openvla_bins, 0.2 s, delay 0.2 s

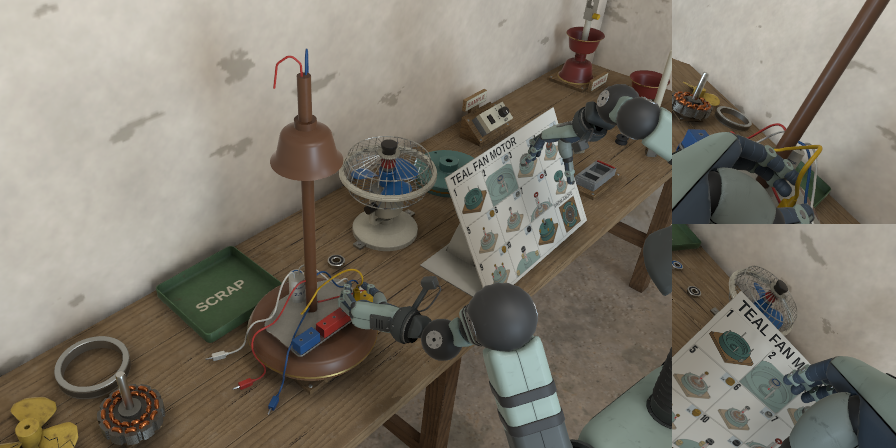R 419 -109 1354, 1 79 61, -60 -49 64, 81, tips 13 -10 103, 18 89 104, 3 90 105, -11 90 102. L 40 120 1292, -26 -46 85, 96 -17 21, 16, tips 13 -25 104, 20 -54 105, 5 -54 105, -9 -34 55. Camera 1060, 0 -79 -61

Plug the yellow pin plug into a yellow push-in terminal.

128 128 128 128 128 128 255 128 128 128 128 128 128 128 128 128 128 128 128 128 128 128 128 128 128 39 128 126 128 128 131 128 128 130 128 128 128 128
